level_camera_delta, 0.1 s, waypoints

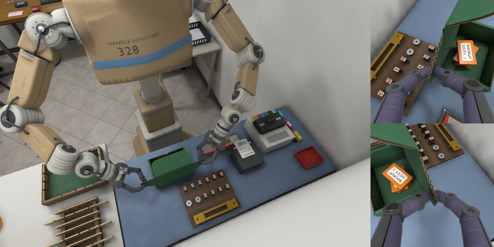R -171 786 195, 69 72 -8, -12 0 -99, 0, tips 0 -7 145, 0 8 145. L 73 785 291, -45 72 -53, -76 0 66, 0, tips 0 8 145, 0 -6 146. Base. Camera 941, 0 85 52, 100 0 0

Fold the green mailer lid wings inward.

R499499500500500500500t500516492i500478487 L500500501500498500501t500485492i500522487 B500500500
